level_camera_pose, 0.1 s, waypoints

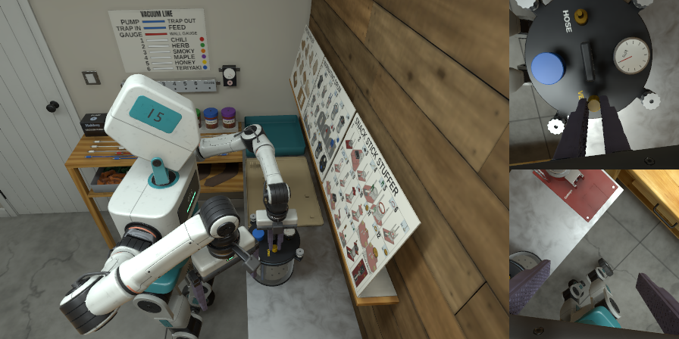R -67 702 378, 0 100 0, -81 0 -58, 128. L 64 918 648, 0 100 0, 100 0 5, 18. Base. Camera 1997, 0 66 75, 100 1 0
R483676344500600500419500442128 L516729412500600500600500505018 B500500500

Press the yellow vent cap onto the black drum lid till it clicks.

R483676344500600501419500441128 L516730412500600500600500504000
